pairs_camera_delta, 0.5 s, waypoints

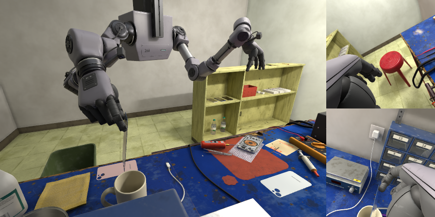R -99 39 388, 35 85 40, 19 36 -92, 37, tips 15 12 113, 24 82 114, 5 45 63, -12 42 55, -28 40 51. L 482 -212 842, 7 96 29, -87 20 -45, 96, tips 15 12 123, 26 -105 124, 5 -106 125, -16 -106 122, -40 -102 103. Base. Camera 406, -3 -94 -34

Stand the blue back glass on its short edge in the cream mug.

R: position x=+1 y=+20 z=-28 rotation rx=+2.6 ry=+3.8 rz=-10.5 grip=-15 thumb thumb_x=+1 thumb_y=+7 thumb_z=-1 index index_x=-1 index_y=-8 index_z=-2 middle middle_x=+0 middle_y=+0 middle_z=+0 ring ring_x=+0 ring_y=+0 ring_z=+0 little little_x=+0 little_y=+0 little_z=+0 | L: position x=+0 y=+0 z=+0 rotation rx=+0.0 ry=+0.0 rz=+0.0 | base forward=+0 left=+0 turn_left=+0.0
